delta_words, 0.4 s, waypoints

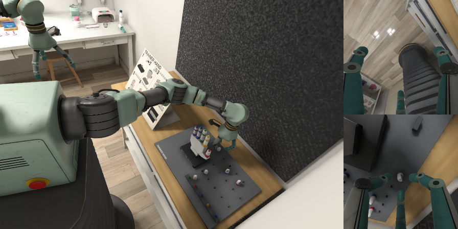R 333 759 547, 0 100 0, 90 0 44, 42, tips 0 -29 147, 25 14 146, -25 14 147. L -469 483 709, 0 100 0, 96 0 27, 142, tips 0 82 147, 71 -41 147, -71 -41 147. Base. Camera 820, 8 71 70, 99 -11 0

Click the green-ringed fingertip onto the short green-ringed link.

R down 9 tipaway 0 close 9t500509500i493496500m507496500 L right 0 tipaway 0 B500500500
